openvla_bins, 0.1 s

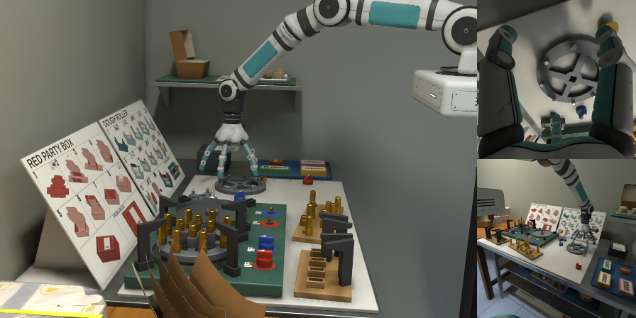R -23 30 1815, -2 97 23, 28 23 -93, 158, tips 0 -95 144, 90 -29 144, 56 77 144, -56 77 144, -90 -29 144. Base. Camera 525, 2 -97 -24

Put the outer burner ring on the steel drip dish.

137 129 120 128 137 129 255 128 128 128 128 128 128 128 128 128 128 128 128 128 128 128 128 128 128
